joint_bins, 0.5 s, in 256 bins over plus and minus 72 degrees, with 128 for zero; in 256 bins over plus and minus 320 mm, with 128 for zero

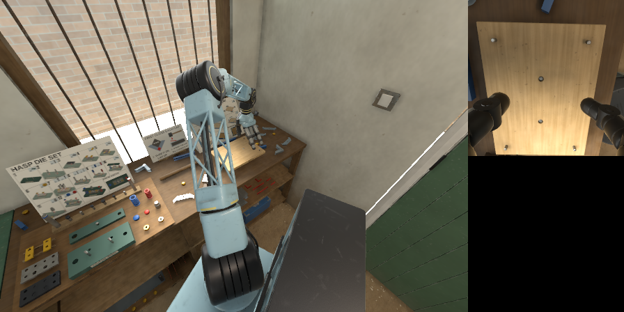R joints 44 48 -37 82 30 61 119, 365 -711 166, -1 1 -100, -90 44 1, 89, tips 0 -58 176, 30 124 157, 0 55 178, -30 124 157. Torso joints 468. Base. Head -61 42. Camera -20 130 846, 36 -65 -67, -88 -48 0

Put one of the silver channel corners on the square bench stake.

150 140 129 103 130 140 123 149 128 128 128 128 128 128 128 128 128 128 128 128 128 128 128 128 128 128
